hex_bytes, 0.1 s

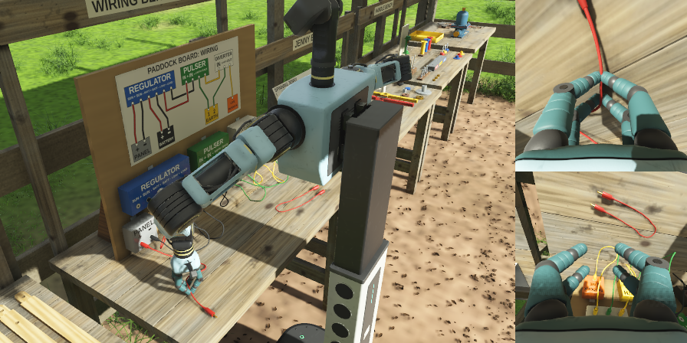R 187 755 1603, -6 100 2, -41 -1 -91, 36, tips 19 -26 131, 19 26 131, -19 26 131, -19 -26 131. L -231 970 999, 0 100 0, -90 0 -44, 0, tips 19 5 131, 19 -5 132, -19 -5 132, -19 5 132. Base. Camera 992, -1 49 87, 100 2 0

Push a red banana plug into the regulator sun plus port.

800800800800800800AD8800800800800800800800800800800800800800800800800800800FFF8008A882D80072684D80073284D8008D484D800800800
